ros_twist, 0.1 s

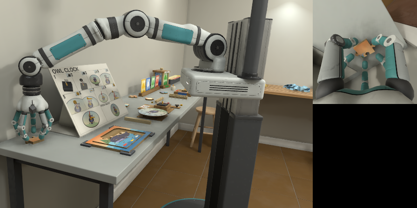R 743 230 32, 0 0 -100, 87 -50 0, 64, tips 0 -40 147, 38 -12 147, 24 32 147, -23 33 147, -38 -12 147. Base. Camera 336 1146 388, -5 -97 -23, -100 3 6

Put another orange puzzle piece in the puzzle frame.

twist: {linear: {x: -0.004, y: -0.009, z: -0.031}, angular: {x: 0.00, y: 0.00, z: -0.09}}
gripper: {position: 0.064}
thumb: {thumb_x: 0.000, thumb_y: 0.000, thumb_z: 0.000}
index: {index_x: 0.000, index_y: 0.000, index_z: 0.000}
middle: {middle_x: 0.000, middle_y: 0.000, middle_z: 0.000}
ring: {ring_x: 0.000, ring_y: 0.000, ring_z: 0.000}
little: {little_x: 0.000, little_y: 0.000, little_z: 0.000}
cmd_vel: {linear: {x: 0.000, y: 0.000}, angular: {z: 0.00}}
